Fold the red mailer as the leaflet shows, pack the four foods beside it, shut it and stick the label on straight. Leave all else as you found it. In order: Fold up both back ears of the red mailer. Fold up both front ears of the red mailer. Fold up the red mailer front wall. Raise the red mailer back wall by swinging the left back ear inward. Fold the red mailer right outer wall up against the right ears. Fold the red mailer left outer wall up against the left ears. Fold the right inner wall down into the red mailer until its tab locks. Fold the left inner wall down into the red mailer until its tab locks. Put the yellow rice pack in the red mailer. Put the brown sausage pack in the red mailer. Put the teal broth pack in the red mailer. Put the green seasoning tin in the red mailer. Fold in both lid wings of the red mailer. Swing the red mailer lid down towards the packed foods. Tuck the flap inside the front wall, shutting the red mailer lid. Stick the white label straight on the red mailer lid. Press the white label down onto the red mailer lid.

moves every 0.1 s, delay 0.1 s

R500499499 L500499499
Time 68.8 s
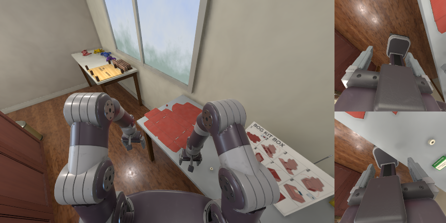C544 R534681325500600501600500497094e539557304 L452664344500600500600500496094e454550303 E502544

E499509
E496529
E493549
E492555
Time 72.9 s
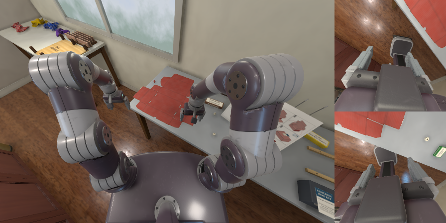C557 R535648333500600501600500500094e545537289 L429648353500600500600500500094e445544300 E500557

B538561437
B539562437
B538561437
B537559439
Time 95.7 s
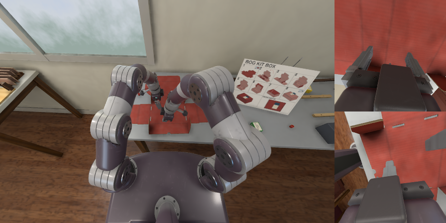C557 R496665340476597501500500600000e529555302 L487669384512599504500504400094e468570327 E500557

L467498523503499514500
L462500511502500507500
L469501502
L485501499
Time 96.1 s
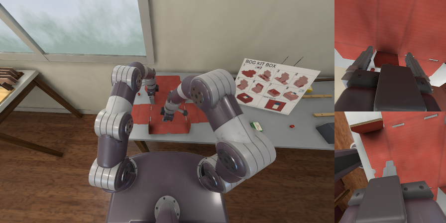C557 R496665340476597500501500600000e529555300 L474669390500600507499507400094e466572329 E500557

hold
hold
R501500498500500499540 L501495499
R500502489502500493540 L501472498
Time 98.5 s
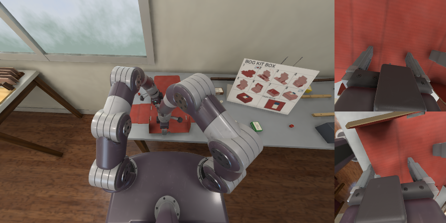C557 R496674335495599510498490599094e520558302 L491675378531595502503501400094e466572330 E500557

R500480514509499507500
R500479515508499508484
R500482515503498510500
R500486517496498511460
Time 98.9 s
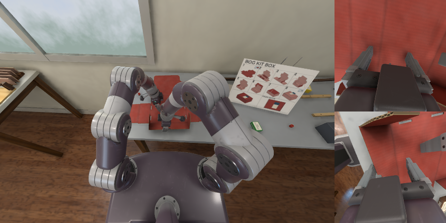C557 R496668337486598517498482598079e524553298 L491675378531595501503501400094e465572330 E500557

R500491517489499508460
R499495517486500505460
R499499512489500502461
R500505506
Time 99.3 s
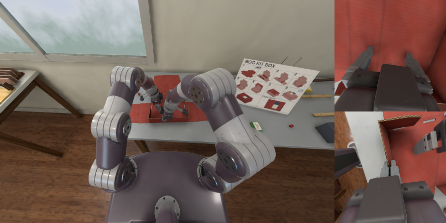C557 R496663343476597500497499600003e529555303 L491675377530595501503501400093e465572329 E500557

R500506501
R500507500
hold
hold
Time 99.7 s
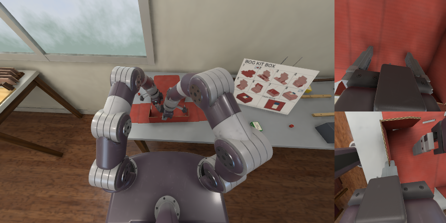C557 R496663343476597500497499600002e529555304 L491675378530595501503501400093e465572330 E500557

L499496502500501502500
L496483507500501505500
L488478521502500510500
L480485531504500516500
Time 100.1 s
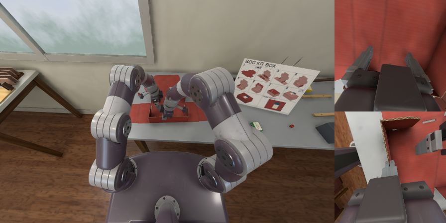C557 R496663343476597499497500600002e529555303 L490671379526597501502501400094e466570328 E500557

L474492535504500519500
L470494532504499518500
L465498520503499511500
L463502507
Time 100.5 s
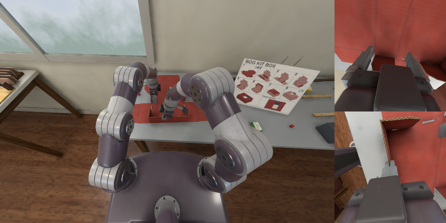C557 R496663343476597499497500600002e529555303 L476668392501600506502506400094e466574331 E500557

L475502500
L490500499
hold
L501500500500500501500
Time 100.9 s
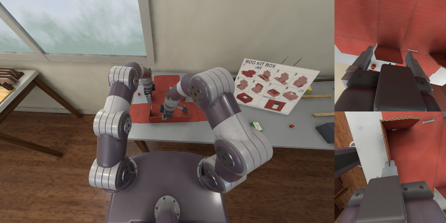C557 R496663343476597500497500600002e529555303 L470669392501600507502507400094e463573331 E500557

hold
hold
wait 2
L500500501
hold
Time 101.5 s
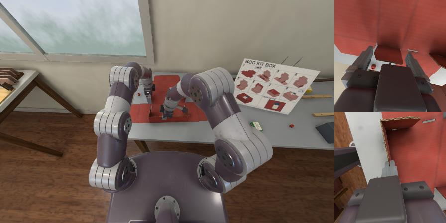C557 R496663343476597500497500600002e529555303 L470669392500600507502507400094e463573331 E500557

L500500501
hold
hold
hold
L503500495
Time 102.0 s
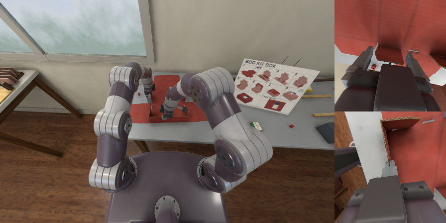C557 R496663343476597500497500600002e529555303 L470669393500600507502507400094e463574332 E500557

L506500491500499500500
L507499490
L507498489
L505492486498499500500
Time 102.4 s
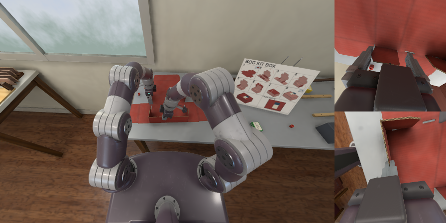C557 R496663343476597499497500600002e529555303 L472668390500600508503508400094e464571329 E500557

L502485481496500500500
L501482477495500500500
L501483474494500500500
L501487473494500500500
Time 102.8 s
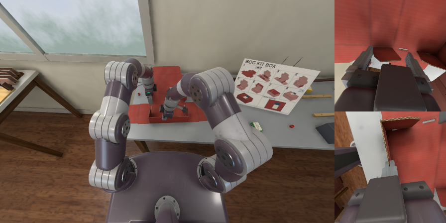C557 R496663342476597499496500600002e529555302 L473661384500600506503506400094e464565326 E500557

L501490472494500500489
L501494470
L501499470497500500477
L500507471
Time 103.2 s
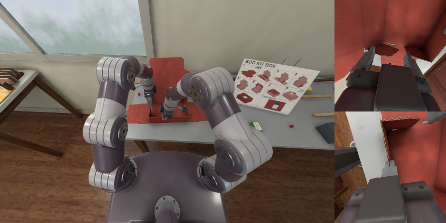C557 R496663343476597499496500600002e529555303 L473657374500600502503502400072e464558320 E500557

L500511474498500500492
L500512479
L500511485497500500493
L500511490
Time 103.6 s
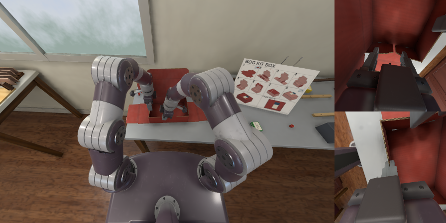C557 R496663343476597499496500600002e529555303 L474659366500600503503503400057e464554316 E500557

L500512493
hold
hold
R500507500500502501528
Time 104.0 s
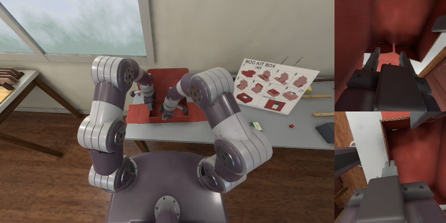C557 R496663343476597499496500600002e529555303 L474659366499600503503503400057e465554315 E500557

R500506500
R499504500
R501493501501502500500 L500511493
R510475500500505498500
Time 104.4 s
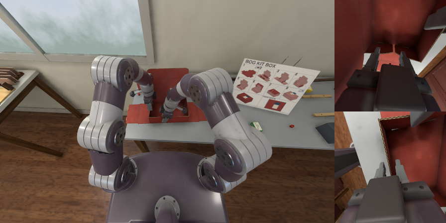C557 R496664343476597499498500600030e529556303 L474659365499600503503503400056e465554314 E500557

R523460501499510496500
R543467504498520492500
R560485506497528488500
R569495506496532487500
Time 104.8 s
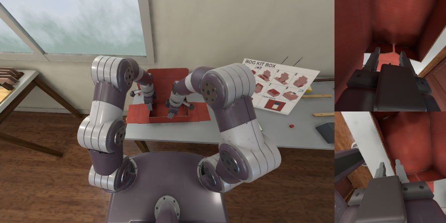C557 R512652344486599502525501597030e537547297 L474659366499600503503503400057e465554315 E500557

R571497506496534488500
R570500507496537491500
R569503509497540494500
R567506510499541496500
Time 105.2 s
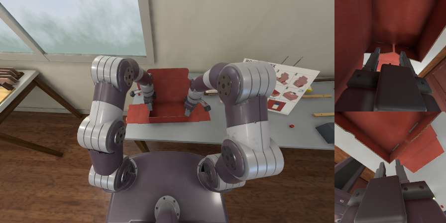C557 R541652348498600500570501571030e546546299 L473659365499600503503503400057e465554315 E500557

R566509510500540497470
R564516510500536498500
R562524510500531499500
R560530509500527499500
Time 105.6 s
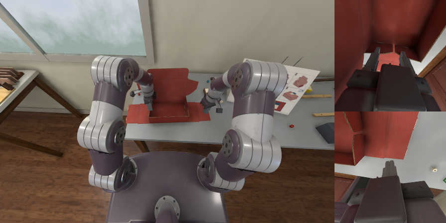C557 R565658352499600500595501531000e555549303 L473659365499600503503503400057e465554315 E500557

R555530508500524499500
R535520505500515498500
hold
R501499500501501499500
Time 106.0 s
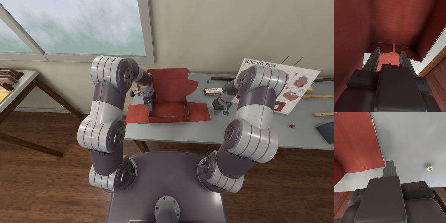C557 R583668354499600500600501504000e567559311 L473659365499600503503503400057e464554314 E500557

hold
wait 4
R499500500
hold
hold
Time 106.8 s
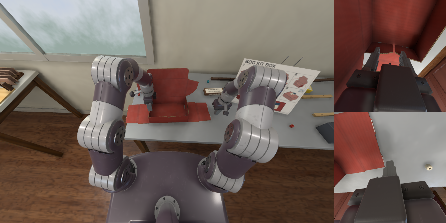C557 R583668355500600500600500504000e567559311 L473659365499600503503503400057e464554315 E500557

R500499500
hold
R499508499
R496524498
R495530498
R497523498
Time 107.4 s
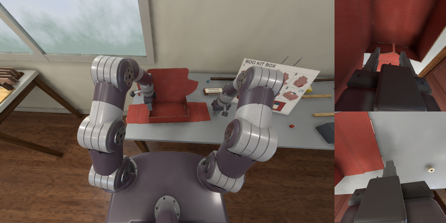C557 R582672355499600500600501504000e568561313 L473659365499600503503503400057e464554315 E500557

R497512499
R495505499
R492505499499501500500 L500511493496500499500
R489505498
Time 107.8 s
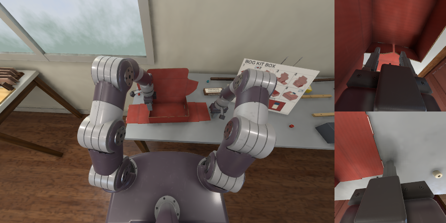C557 R582678355500600501600500504000e568565316 L473659366499600503503503400057e464554315 E500557

R489502498500500502500
R491495498500499504500
R493485499499500506500
R493477500499500509500
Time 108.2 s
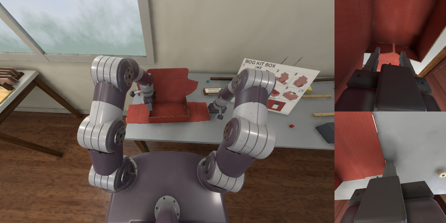C557 R579676354498600501600502504000e566562314 L473659365499600503504503400057e464554315 E500557

R488474499499500512500
R481472499500500516500
R473474499500500518500
R467480499499500519500
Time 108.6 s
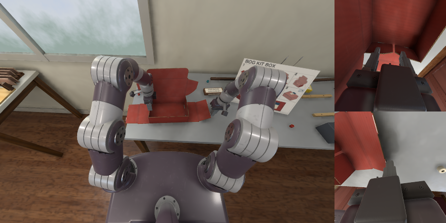C557 R575667354483599500599517503000e568559311 L473659365499600503504503400057e464554315 E500557

R463489499499500517500
R463499499500500515500
R470511499500500512500
R483521499499500508500
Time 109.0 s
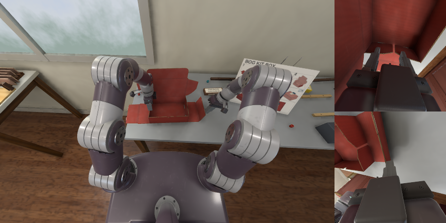C557 R561661354459591499591541504000e568559312 L473659366499600503504503400057e464554315 E500557

R495524499
R499529499
R499523499
R498510499
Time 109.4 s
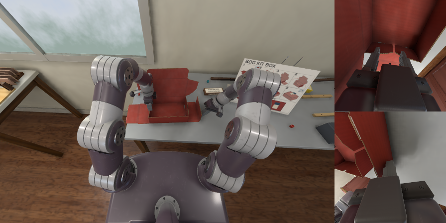C557 R559672354455589498589545503000e570566316 L473659365499600503504503400057e464554315 E500557

R495496499
R491485499
R486478499
R482475498
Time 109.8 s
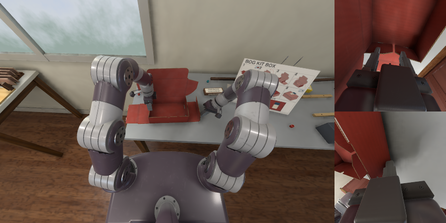C557 R557669353455589498589545503000e567563314 L473659365499600503504503400057e464554314 E500557

R482478499500500502500
R484484499500500504500
R486490499500500505534
R484494499500500506500
